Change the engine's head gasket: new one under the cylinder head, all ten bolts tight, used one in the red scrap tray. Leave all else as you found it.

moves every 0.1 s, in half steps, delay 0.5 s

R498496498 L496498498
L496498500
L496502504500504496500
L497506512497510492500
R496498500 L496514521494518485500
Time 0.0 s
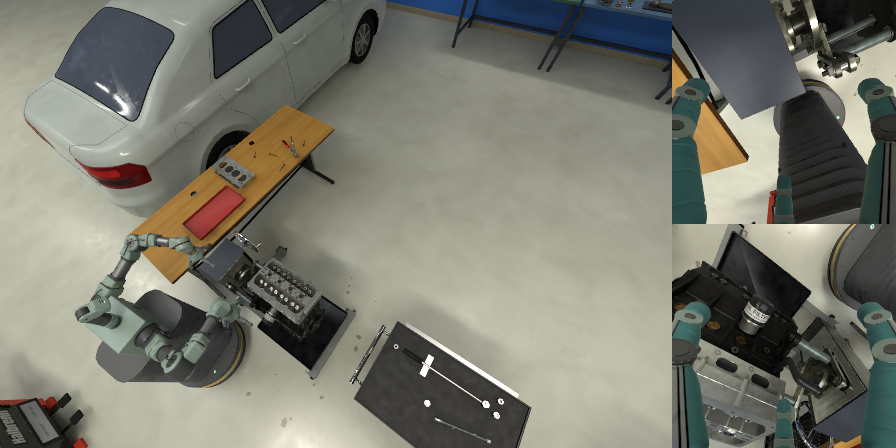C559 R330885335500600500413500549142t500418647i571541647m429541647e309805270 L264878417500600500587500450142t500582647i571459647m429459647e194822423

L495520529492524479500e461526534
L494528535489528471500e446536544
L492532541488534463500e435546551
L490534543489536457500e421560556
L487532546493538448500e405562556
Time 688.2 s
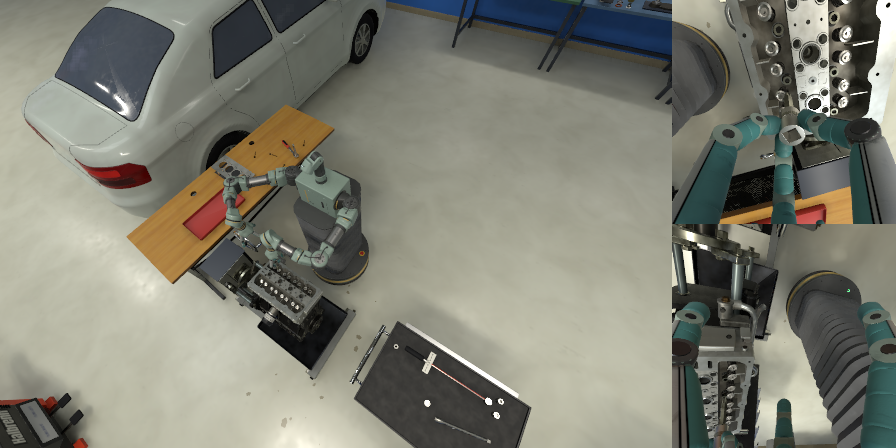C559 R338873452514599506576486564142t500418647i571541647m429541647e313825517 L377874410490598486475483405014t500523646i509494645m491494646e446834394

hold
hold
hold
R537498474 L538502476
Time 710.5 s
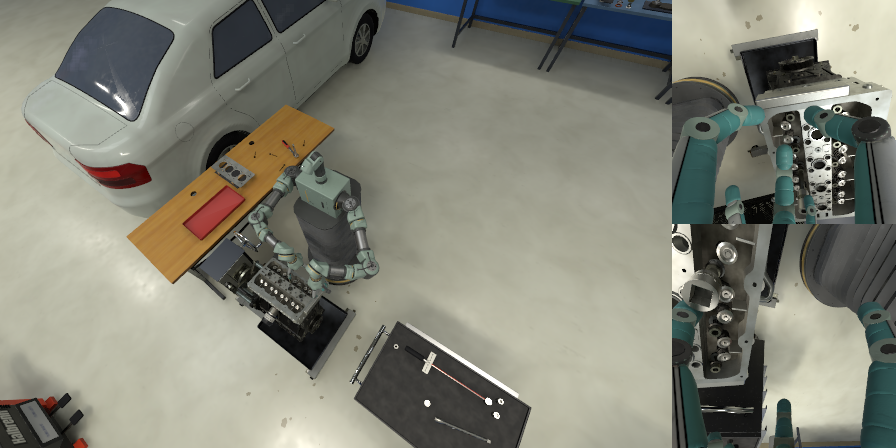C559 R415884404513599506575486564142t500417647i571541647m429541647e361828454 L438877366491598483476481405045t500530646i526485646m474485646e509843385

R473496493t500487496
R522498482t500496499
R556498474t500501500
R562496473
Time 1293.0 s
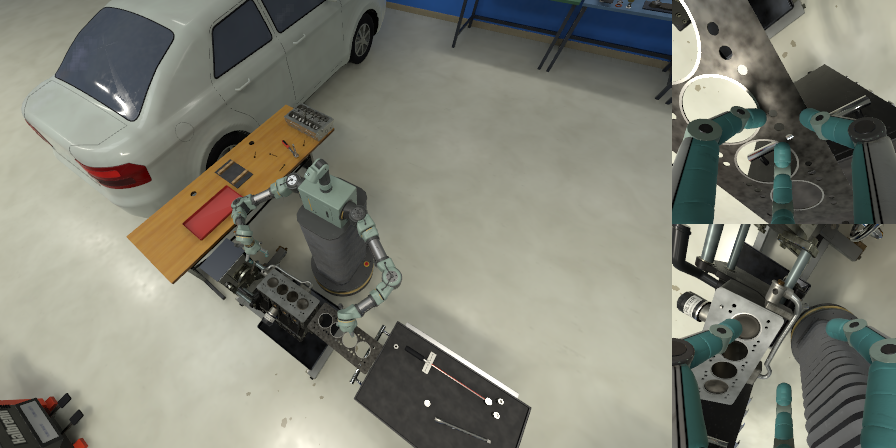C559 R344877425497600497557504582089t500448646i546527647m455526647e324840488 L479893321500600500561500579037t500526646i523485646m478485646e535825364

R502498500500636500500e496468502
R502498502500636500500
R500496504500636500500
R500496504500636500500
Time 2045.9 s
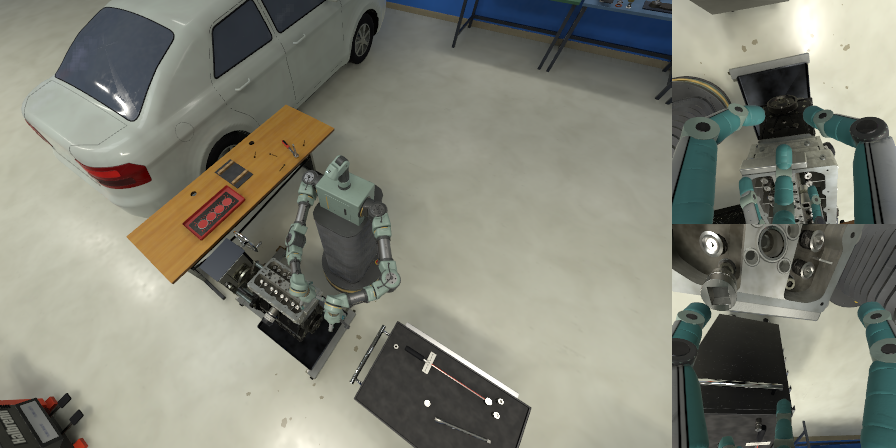C559 R432881358515599507575484564142t500416645i571541647m429541646e411834424 L460873324490599487475484404044t500530647i526485646m474485647e531822361

R512504539t500504502
Rt500500501
Rt500498500
hold
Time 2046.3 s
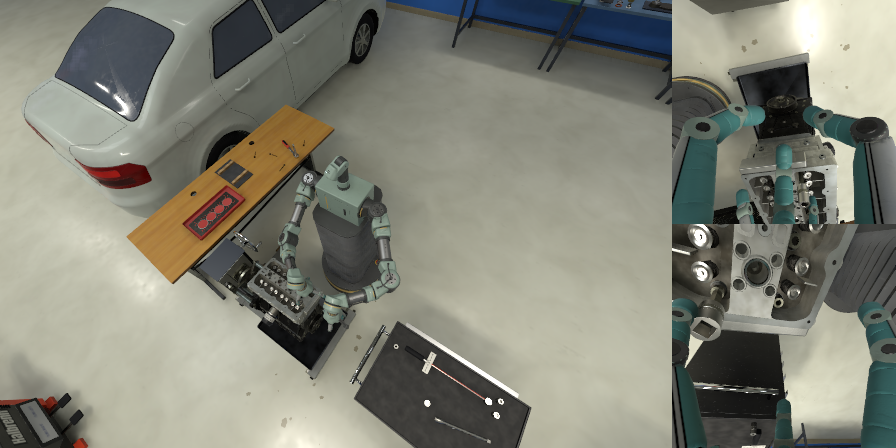C559 R427882367514599505575486565142t500411643i571541647m429541646e400841430 L460873325490599486475484405044t500530647i526485646m474485647e531821361

R500496504
R503492490
R508488463
R516486442
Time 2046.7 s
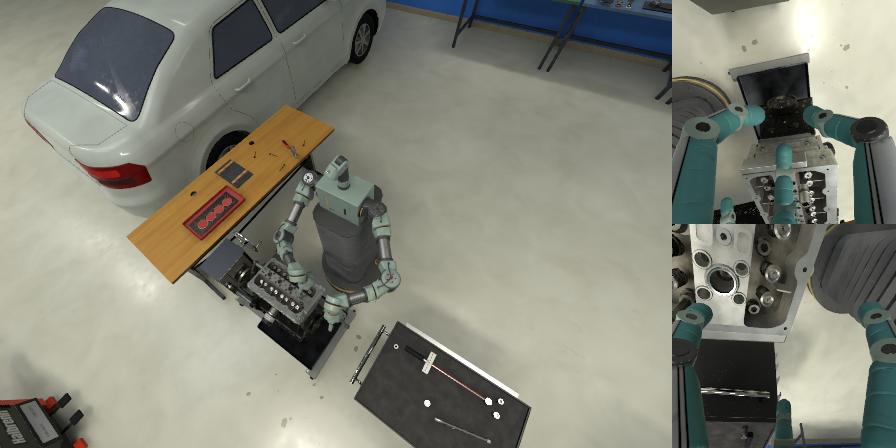C559 R429883375514599506575486565142t500419647i571541647m429541646e393844434 L460873325490599486475484404044t500530647i526485646m474485647e531822361

R522488437
R518490438
R505486431t500490496
R487494455t500487495
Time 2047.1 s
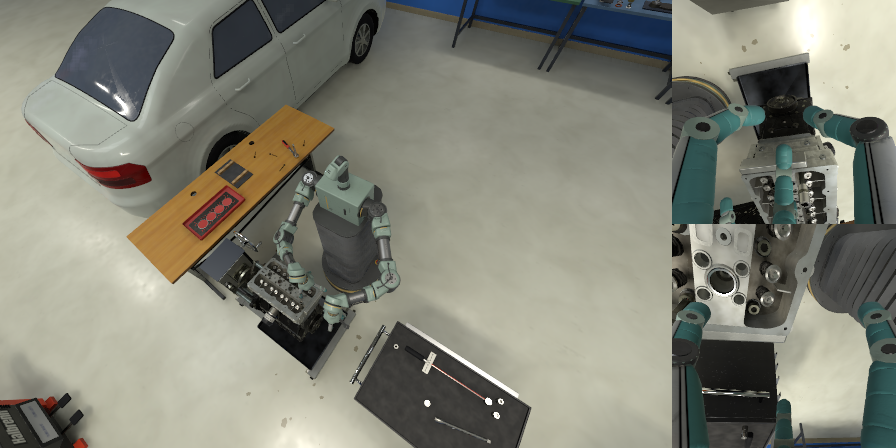C559 R429883374514599506575485564142t500418647i571541647m429541646e394844434 L460873325490599486475484404044t500530647i526485646m474485647e531822361

R482498504t500494497
R479502548t500500499
R475502569t500502501
R477502573
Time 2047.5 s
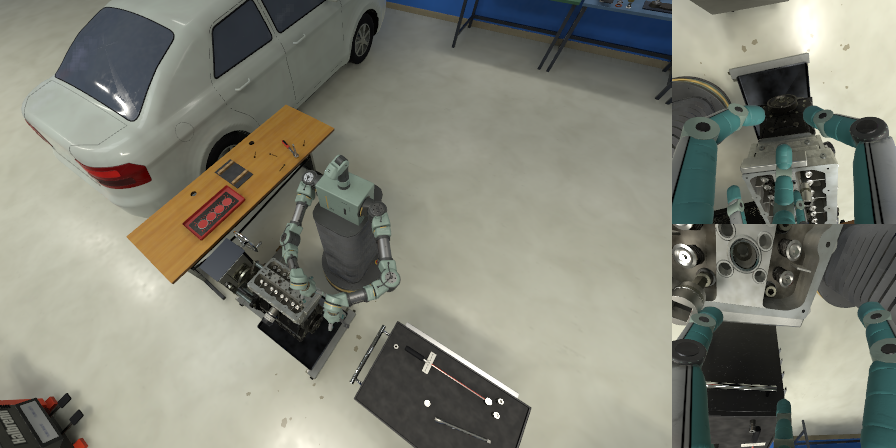C559 R433881363515599506575485564142t500425650i571541647m429541646e410836425 L460872325490598486475484405044t500530647i526485646m474485647e531822361

R492506573t500506503
R511506563t500510504
R520500514t500508503
R519494466t500502500
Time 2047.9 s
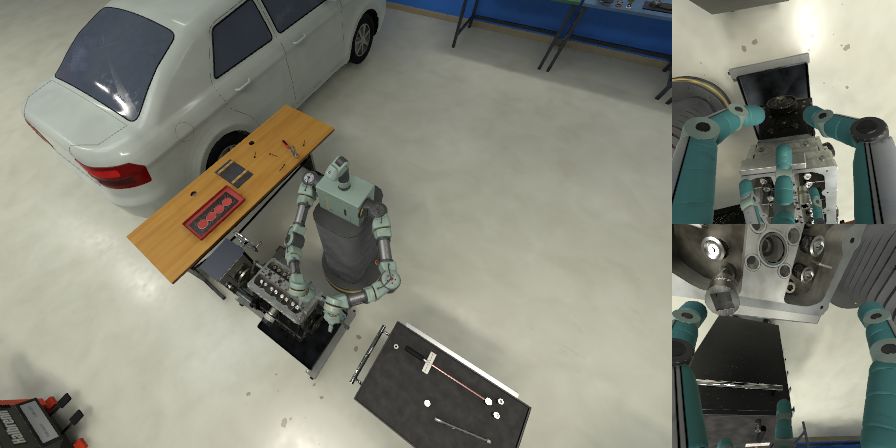C559 R430881360514599506575485564142t500416646i571541647m429541646e409837426 L460873324490599486475484404044t500530647i526485646m474485647e531822361

R520490440t500499500
R520490438
R509488435t500489497
R492490445t500486495
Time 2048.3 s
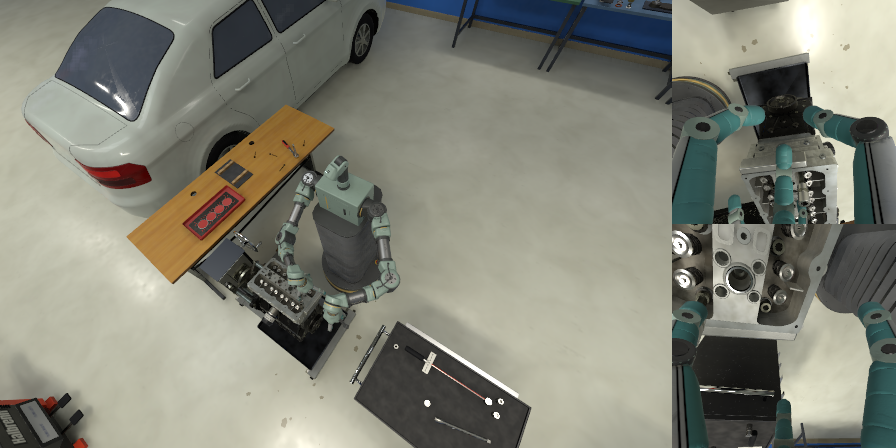C559 R428882372514599505575486565142t500417646i571541647m429541646e396844432 L460873325490599486475484405044t500530647i526485646m474485647e531821361

R481496490t500489495
R480500536t500499499e452528519 L497494506500496500500
R475502565t500502501e413544535 L499492508503462506500
R475502571 L499492508507422511500
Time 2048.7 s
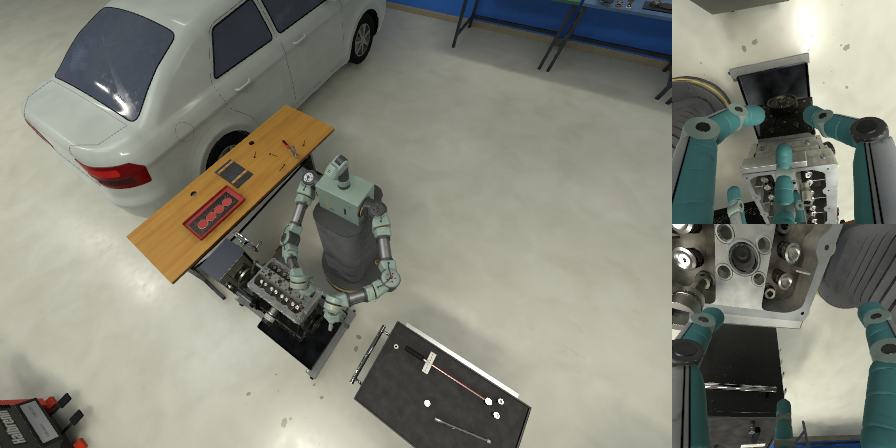C559 R432881365515599506575485564141t500429650i571541647m429541646e406840428 L460872325490598486475484405044t500530647i526485646m474485647e531822361

R487504572t500505502 L500496504510390517500
R505508572t500510504 L502496504512378517500
R519502532t500510504 L502498504514376519500
R518494480t500503501 L502496502514376519500
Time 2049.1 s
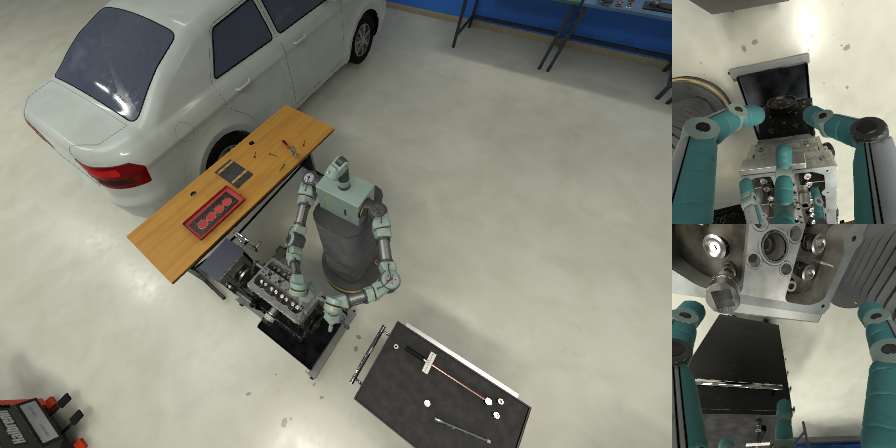C559 R431881359514599506575485564142t500415645i571541647m429541646e410836425 L460873324490599486475484404044t500530647i526485646m474485647e531821361

R520490444t500499500 L500498500514376519500
R521490435 L500498500514376517500
R513488436t500494498 L498498502514376517500
R495490436t500487495 L498498502514376517500
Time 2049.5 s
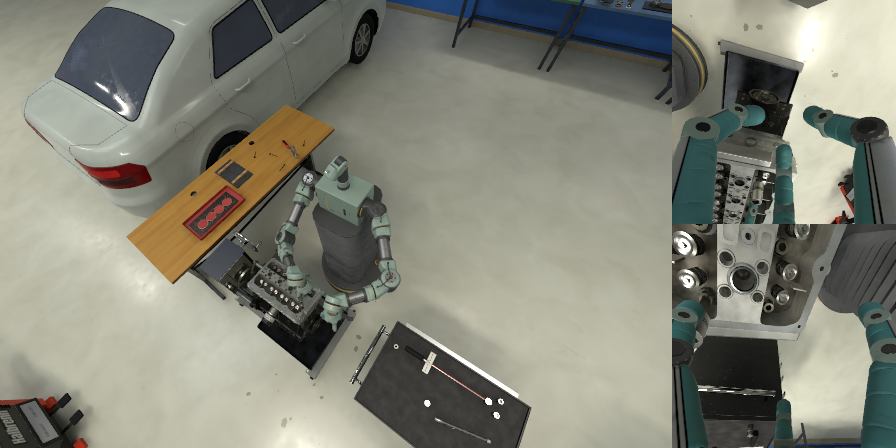C559 R428882371514599505575486565142t500416646i571541647m429541646e396842432 L460873325490598486529489405044t500530647i526485646m474485647e531819361

R483494474t500488495 L498498502512380517500
R482498522t500497499 L498496504512386517500
R478502561t500501501 L499494508512386517500
R473502571 L499494508512382517500e490474501
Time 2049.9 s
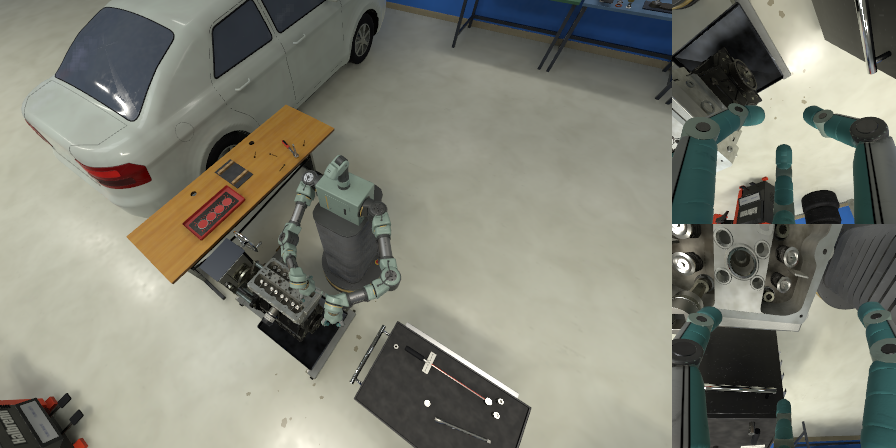C559 R433881365515599506575485564142t500428650i571541647m429541646e408838426 L460872325489598486591504458044t500530647i526485646m474485647e531815361

R481504572t500502501 L499494506512378517500e488474501
R498508575t500509504 L500494502512376517500
R513488567t500510504 L502496504514376519500
R509454551t500504501 L502496502514376519500
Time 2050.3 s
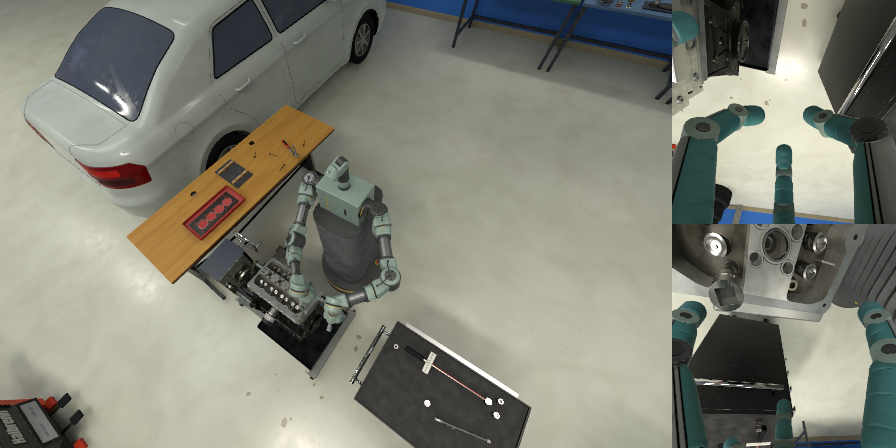C559 R431881359514599507575485564142t500415645i571541647m429541646e411835425 L460873324489598486597513520044t500530647i526485646m474485647e531812361

R480438544t500500499 L502498502514376519500
R443450550t500498499 L498498502514376517500
R410474564 L478498516509400513500
R395486569 L442498540505442508500
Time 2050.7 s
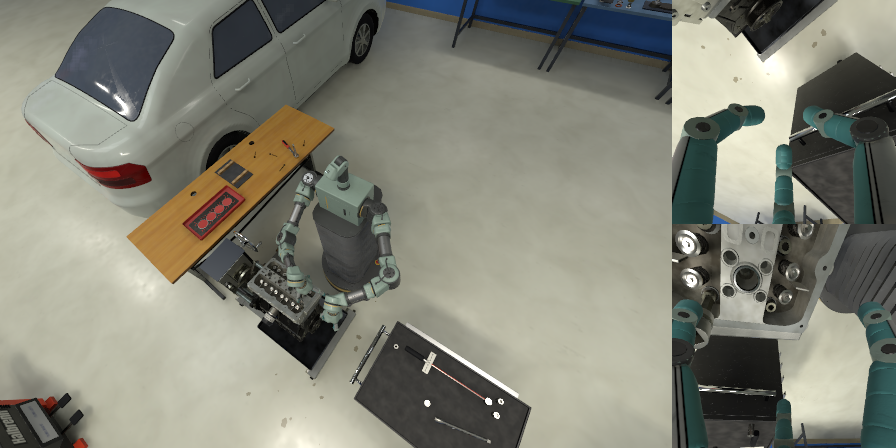C559 R427882370514599505575486565142t500415646i571541647m429541646e397843432 L460873325490598486558518579044t500530647i526485646m474485647e531807361

R393488572 L412498560
R393488572 L401502569500496500500
R397486571e422482577 L400502567
R399486571e426476578 L402504567
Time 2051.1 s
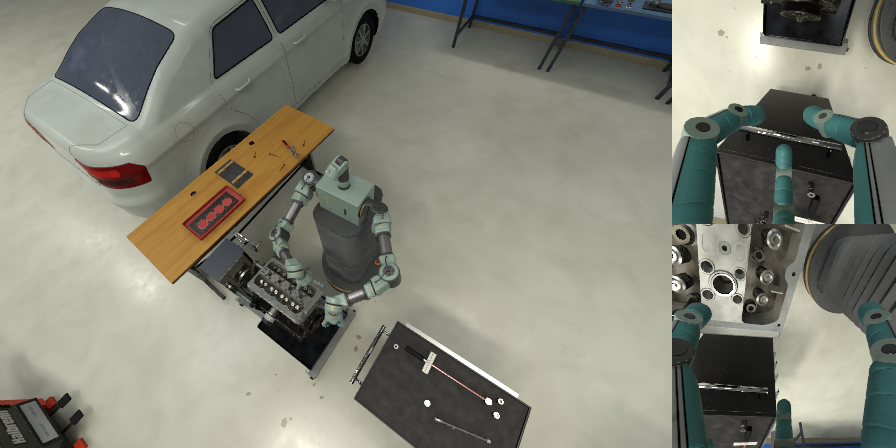C559 R426875379514599505575486565142t500419646i571541647m429541646e387838436 L461873324489598486487512598044t500530647i526485646m474485647e530804362

R399486571e434482579 L400502567
R399488571e442490580 L400502567
R419490557 L399502569
R453494535 L400502567
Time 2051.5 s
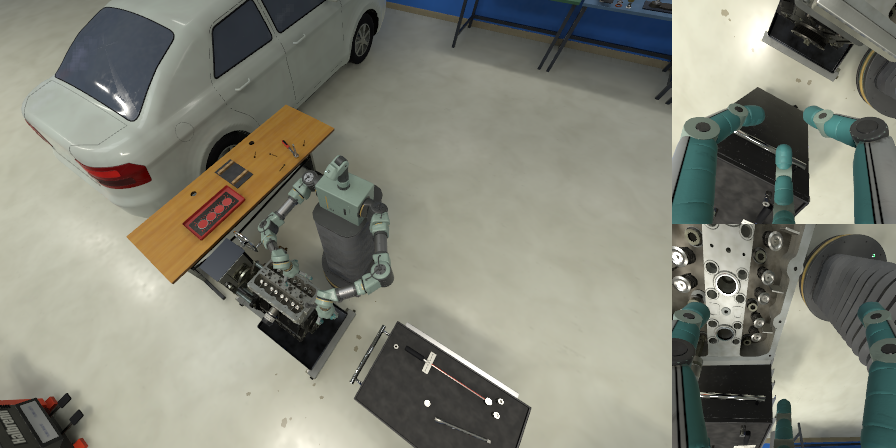C559 R407873391514599505575486565142t500418646i571541647m429541646e370837448 L448873332490598486462509592044t500530647i526485646m474485647e521801362

L421502554
R500498502 L457498531
hold
L502496502
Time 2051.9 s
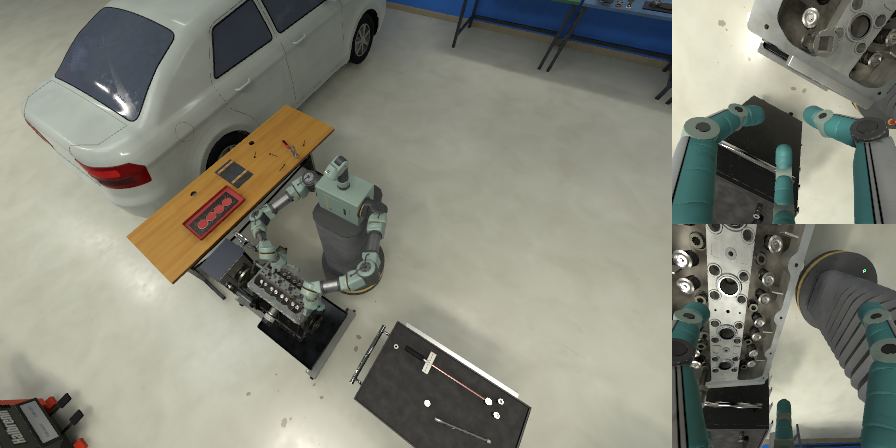C559 R390871403514599505575486565142t500418646i571541647m429541646e358833463 L431874343490599486462509592044t500530647i526485646m474485647e505800364

hold
hold
hold
L502498502
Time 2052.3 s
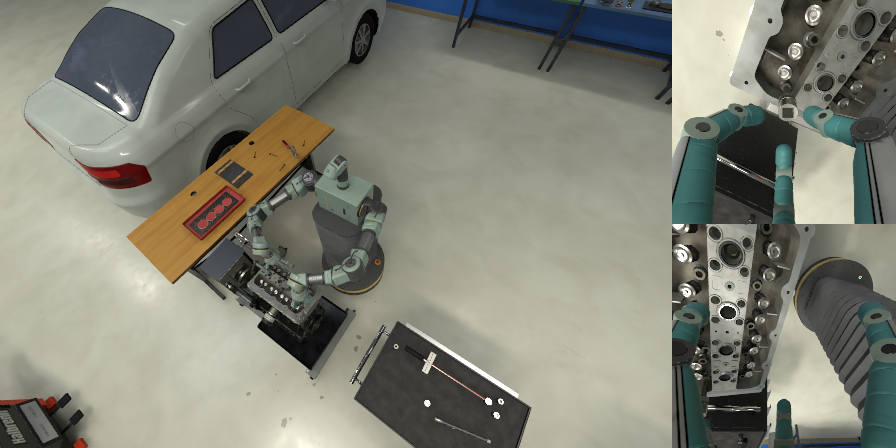C559 R383871407515599506575485565142t500418646i571541647m429541646e355833468 L416875353491599486462510592044t500530647i526485646m474485647e491800369

R504498500 L504500500
hold
R504498500
hold
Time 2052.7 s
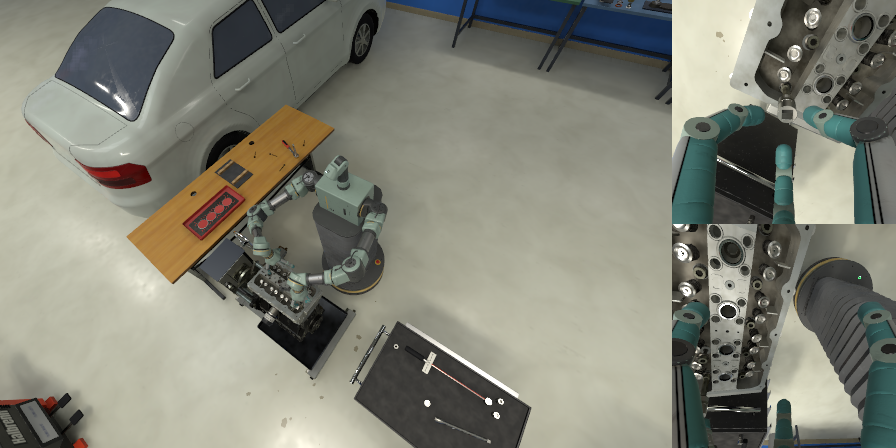C559 R384871407514599506575485565142t500418646i571541647m429541646e355833468 L416875353490598486462509592044t500530647i526485646m474485647e491800369

hold
L502500502
L502510502
L500522500
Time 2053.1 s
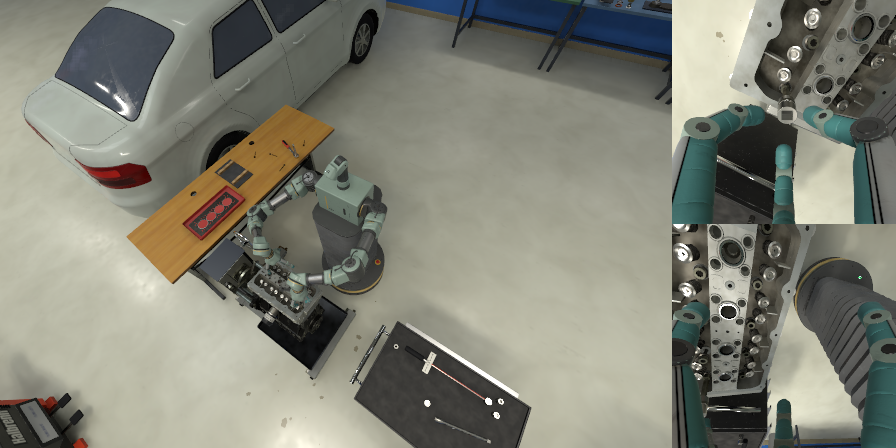C559 R384871407514599506575485565142t500418646i571541647m429541646e355833468 L416875353490598486462509592044t500530647i526485646m474485647e491800369

L500532500
L498534500
L498534500
L498532500
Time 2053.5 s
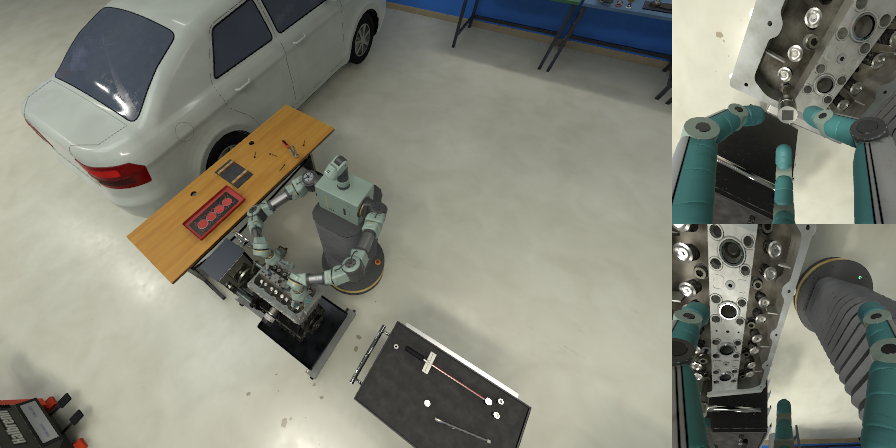C559 R384871407514599506575485565142t500418646i571541647m429541646e355833468 L416875353490598486462509592044t500530647i526485646m474485647e491801369

hold
L502508502
hold
hold
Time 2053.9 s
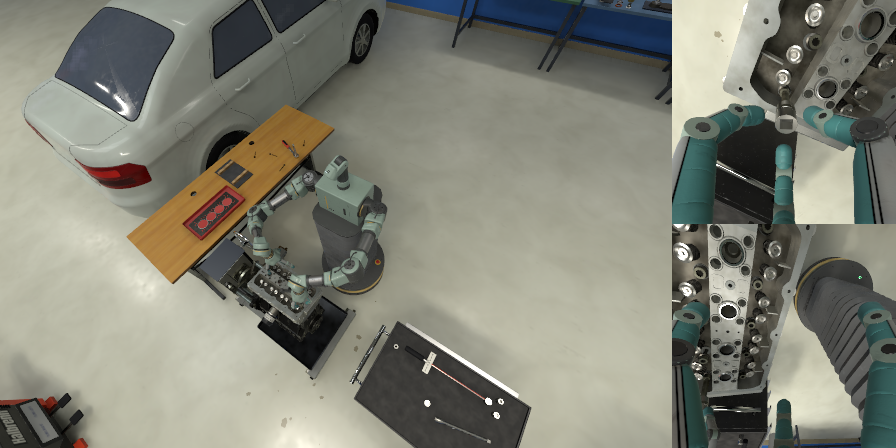C559 R384871406514599506575485565142t500418646i571541647m429541646e355833468 L416881352490598486462509592044t500530647i526485646m474485647e490804368

L502498502
Lt500495500i497501501m504502500
Lt500487500i490505501m511506500
Lm511506500
Lt500494500i494503500m505503500
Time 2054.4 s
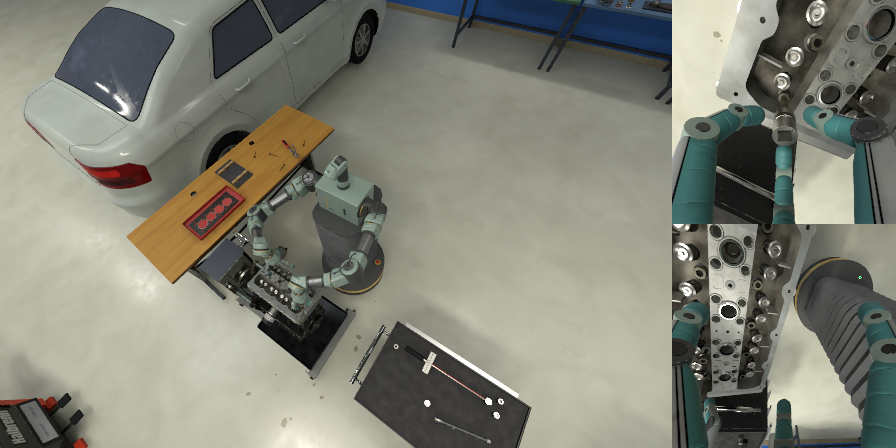C559 R384871407514599506575485565142t500418646i571541647m429541646e355833468 L415885352490598486462509592044t500530647i526485646m474485647e489807368

Lt500498499i498501499m501501499
Lt500496497i495503497m504503497
Lt500492496i491506495m509505495
Lt500495498i494504497m506503498
Lt500494498i493504497m506504497
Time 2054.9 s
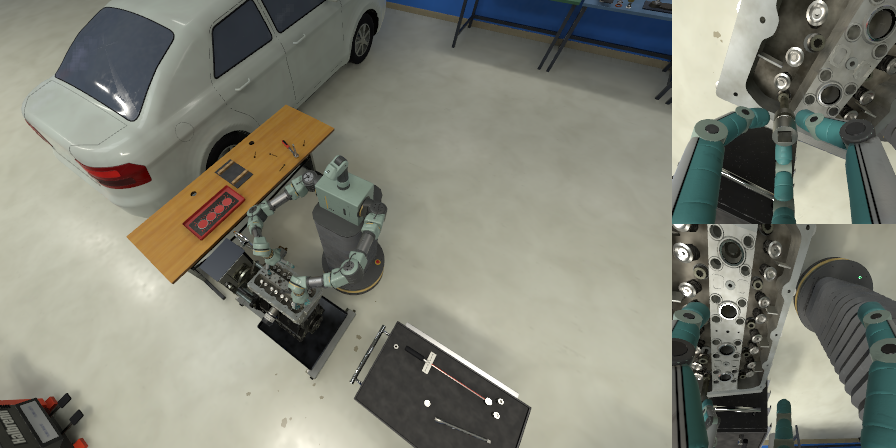C559 R383871407514599506575485565142t500418646i571541647m429541646e355833468 L415885352490598486462509592026t500520647i519489647m482489647e489807368

Lt500493497i492504496m507504496
Li491505496m508505496
hold
Lt500493497
Li492504496
hold
hold
L504496502
L506496501
Lt500492497i491505496m509505496
Lt500491496i490505495m510506495
Lt500490495i488506494m511507494
Lt500489495i487507493m512507494
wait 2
L504496502
